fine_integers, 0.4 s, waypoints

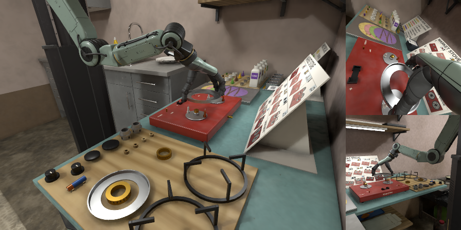R 352 547 129, -1 3 -100, -14 99 3, 115, tips 19 -25 140, 28 136 143, 6 135 145, -16 130 144. Base. Camera 1005 258 373, -88 21 -43, 26 97 -4
35243,54721,12868,2197,-31224,-420,11520,1904,-2522,14044,2764,13575,14313,562,13540,14492,-1575,12980,14384,0,0,0

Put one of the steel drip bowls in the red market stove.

28913,62084,12993,116,-31300,-574,11520,1790,-1820,14243,2734,12230,14767,567,12596,14705,-1496,12712,14463,6,-1,-4
